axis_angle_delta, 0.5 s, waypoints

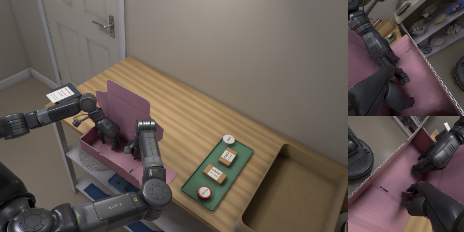R 528 -116 891, 14 -37 -92, 2 93 -37, 13, tips 20 62 113, 20 80 125, 3 99 122, -12 110 120, -28 104 102. L 497 54 877, 0 3 -100, -15 99 2, 41, tips 15 -17 125, 24 -73 124, 6 -73 124, -10 -40 66, -21 -40 59. Base. Camera -51 -589 1893, 62 36 -70, 58 -81 9

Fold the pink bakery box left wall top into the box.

right position: -0.2 -0.5 0.0; rotation: -0.89 0.46 -0.03 4.0; gripper: 1.5; thumb: 0.0 -0.2 0.0; index: 0.0 0.2 0.0; middle: 0.0 0.2 0.0; ring: -0.1 0.0 0.0; little: 0.0 0.0 0.0
left position: 0.0 0.4 -1.5; rotation: 0.94 0.32 0.08 1.4; gripper: 4.8; thumb: 0.0 0.0 -0.1; index: -0.1 -0.8 0.2; middle: 0.1 -0.6 0.2; little: 0.0 0.0 0.0
base: 0.0 0.0 0.0
